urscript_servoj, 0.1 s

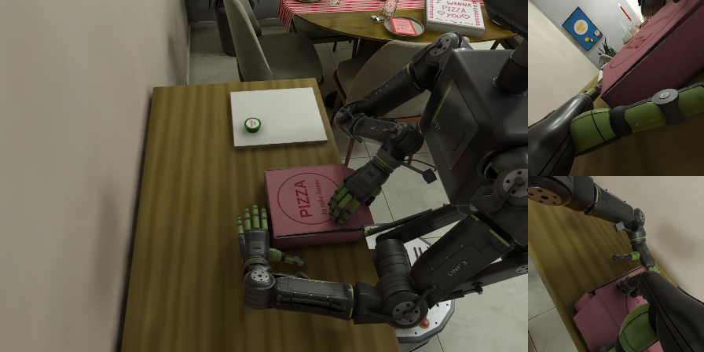R joints 39 8 -75 134 7 -104 53, 291 83 869, 12 8 -99, 82 56 14, 96, tips 13 -6 124, 21 106 124, 4 107 125, -13 106 121, -28 105 102. L joints 44 24 -29 57 96 -81 -87, 546 139 783, 7 -40 -92, 0 92 -40, 96, tips 122 0 37, 27 -143 97, 4 -153 102, -18 -144 99, -39 -121 88. Torso joints 372. Base. Camera 553 612 1683, -2 -62 -78, -100 2 1
servoj([0.6818, 0.1382, -1.3051, 2.3462, 0.1295, -1.8100, 0.9223]) # right
rq_move(0) # right
set_thumb([0.013, -0.006, 0.124]) # right
set_index([0.021, 0.106, 0.124]) # right
set_middle([0.004, 0.107, 0.125]) # right
set_ring([-0.013, 0.106, 0.121]) # right
set_little([-0.028, 0.105, 0.102]) # right
servoj([0.7625, 0.4265, -0.5043, 0.9981, 1.6790, -1.4074, -1.5146]) # left
rq_move(0) # left
set_thumb([0.122, 0.000, 0.037]) # left
set_index([0.027, -0.143, 0.097]) # left
set_middle([0.004, -0.153, 0.102]) # left
set_ring([-0.018, -0.144, 0.099]) # left
set_little([-0.039, -0.121, 0.088]) # left
set_torso([0.372])
set_base([0.000, 0.000, 0.0000])

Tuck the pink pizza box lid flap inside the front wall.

servoj([0.6518, 0.1878, -1.3851, 2.3827, -0.0043, -1.7406, 0.9521]) # right
set_thumb([0.016, -0.007, 0.124]) # right
set_middle([0.004, 0.106, 0.125]) # right
set_thumb([0.121, 0.001, 0.035]) # left
set_middle([0.004, -0.154, 0.102]) # left
set_base([0.000, 0.000, 0.0001])
